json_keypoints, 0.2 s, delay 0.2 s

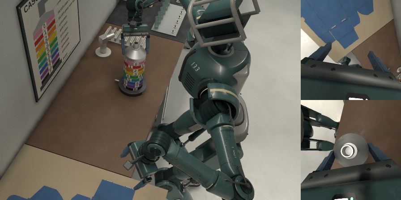R 355 -189 989, -10 49 -86, 98 18 -1, 97. L 335 447 1014, 36 -8 -93, 45 -86 25, 110. Base. Camera 344 1127 2141, -4 -67 -74, -100 -3 9
{"right": {"points": [366.5, -248.7, 1093.1, 297.4, -199.9, 989.8, 412.7, -179.0, 989.0]}, "left": {"points": [291.0, 456.4, 1125.0, 363.9, 391.2, 1029.9, 305.6, 502.8, 997.5]}, "base": [0.0, 0.0, 0.000]}

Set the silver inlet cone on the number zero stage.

{"right": {"points": [366.3, -248.7, 1092.2, 291.1, -201.0, 988.7, 419.0, -177.8, 988.1]}, "left": {"points": [290.8, 456.3, 1124.8, 363.7, 391.1, 1029.7, 305.3, 502.7, 997.3]}}
